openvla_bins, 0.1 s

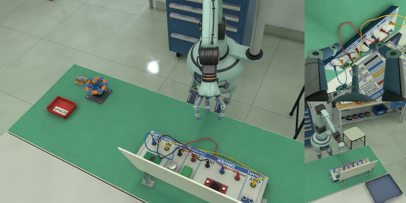R 239 57 1271, 5 95 30, -8 31 -95, 78, tips 0 -47 147, 40 23 146, -40 24 146. Base. Camera 1191, -9 -65 -75

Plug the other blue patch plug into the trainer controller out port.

134 127 126 128 127 126 139 128 128 128 128 128 128 128 128 128 128 128 128
